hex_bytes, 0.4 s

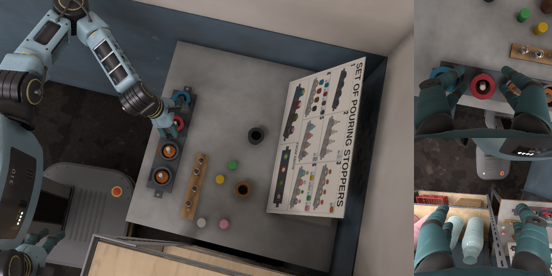R -350 947 -40, 0 100 0, 16 0 99, 112, tips 19 -66 131, 19 66 131, -19 66 131, -19 -66 131. L -90 1220 352, 42 91 -3, -7 0 -100, 61, tips 19 39 131, 19 -39 131, -19 -38 131, -19 38 131. Base. Camera 1295, -1 97 24, 100 1 0

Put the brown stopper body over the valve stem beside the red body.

801801800800800800000800800800800800800800800800800800800ACEA378527F9809807732800800800800800800800800800800800800800800800
